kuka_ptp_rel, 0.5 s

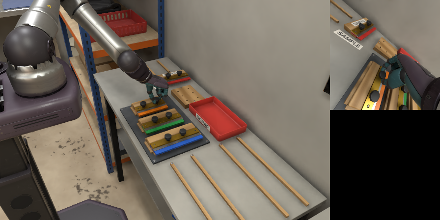R joints -66 78 -52 123 151 41 -92, 467 101 904, 0 0 -100, 100 0 0, 8, tips 7 30 124, 23 61 125, 7 45 69, -10 42 62, -21 41 56. Torso joints 837. Base. Camera 76 -731 1552, 36 71 -61, 89 -46 0

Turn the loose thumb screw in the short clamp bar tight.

GRIP(12.3)
SET_thumb({thumb_x 0.4, thumb_y -16.1, thumb_z 2.0})
SET_index({index_x -4.4, index_y 16.7, index_z 4.0})
